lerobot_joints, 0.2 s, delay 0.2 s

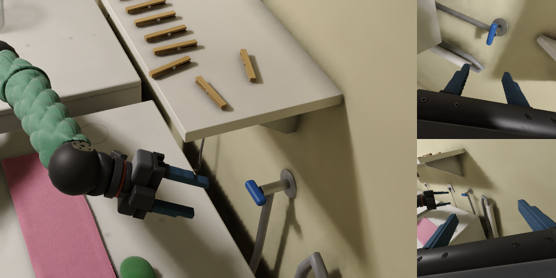R joints 119 25 -117 87 30 31 -100, 873 144 1186, 10 98 -15, 99 -10 2, 110. L joints -22 81 35 137 -152 73 166, 642 560 1066, 87 38 -32, 23 26 94, 60. Torso joints 524. Camera 886 -188 1942, -21 70 -68, 93 36 7
{"right_j1.pos": 118.9, "right_j2.pos": 24.8, "right_j3.pos": -117.1, "right_j4.pos": 86.9, "right_j5.pos": 30.2, "right_j6.pos": 30.6, "right_j7.pos": -99.7, "right_grip.pos": 100, "left_j1.pos": -22.1, "left_j2.pos": 81.4, "left_j3.pos": 35.5, "left_j4.pos": 136.9, "left_j5.pos": -151.6, "left_j6.pos": 73.5, "left_j7.pos": 166.2, "left_grip.pos": 55, "t1.pos": 524.2}

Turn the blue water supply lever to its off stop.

{"done": true}
